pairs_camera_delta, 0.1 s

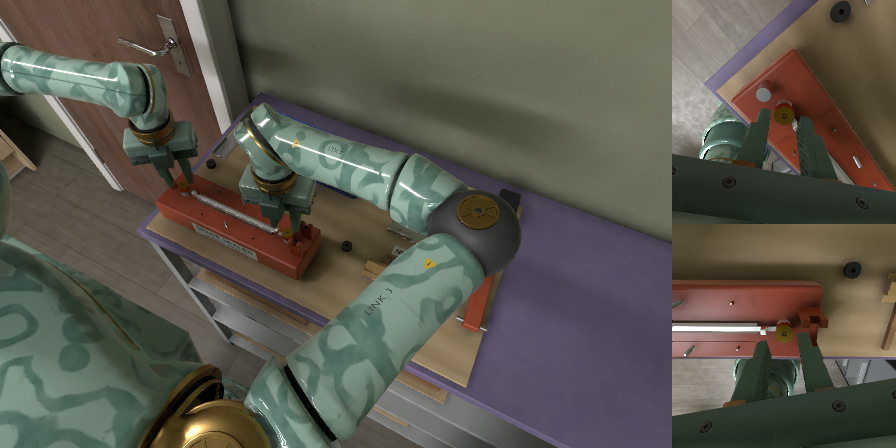R -90 -4 719, 0 53 85, 97 19 -12, 28. L -304 -90 785, -2 53 85, 98 -17 13, 27. Base. Camera 739, 1 -53 -85

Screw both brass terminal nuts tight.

R: position x=+0 y=+0 z=+0 rotation rx=+0.2 ry=-16.0 rz=-24.8 | L: position x=+1 y=+0 z=-1 rotation rx=+0.4 ry=-15.9 rz=-25.4 | base forward=+0 left=+0 turn_left=+0.0
